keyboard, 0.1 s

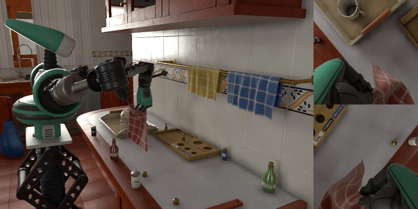R -74 319 1272, -34 64 69, 28 77 -58, 0, tips 14 47 124, 22 52 126, 3 47 126, -12 46 122, -28 49 109. L -166 313 1457, 33 64 -70, 28 -77 -57, 0, tips 15 -43 124, 22 -51 126, 3 -46 125, -12 -47 122, -28 -49 109. Base. Camera 591, 0 23 97, 100 1 0

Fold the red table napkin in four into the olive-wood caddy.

R> d4 f9 w1 L> d4 f8 w2
